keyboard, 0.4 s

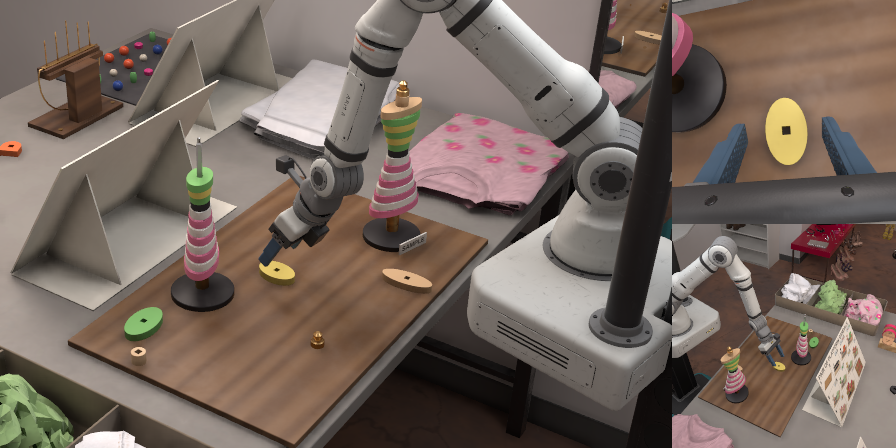R -54 1071 1647, -41 86 31, 61 0 79, 66. Camera 1144, 2 52 85, 100 -4 0

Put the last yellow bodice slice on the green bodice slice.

> a3 f32 w2
